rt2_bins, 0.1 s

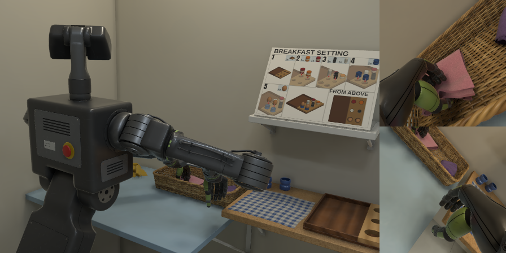R 422 -234 123, 1 1 -100, 96 28 1, 45, tips 15 16 124, 21 77 125, 4 77 125, -12 77 121, -28 79 109. L 687 71 41, 16 -1 -99, -99 4 -16, 37, tips 15 -21 125, 21 -73 125, 4 -73 125, -13 -73 121, -27 -74 109. Base. Camera -708 -872 707, 81 53 -23, 55 -83 2

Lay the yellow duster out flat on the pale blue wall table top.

0 128 128 128 128 128 128 134 128 128 128 128 128 128 128 128 128 128 128 128 128 128 128 128 128 137 128 128 128 183 128 126 128 128 129 128 128 129 129 128 128 128 128 128 128 128 128 128
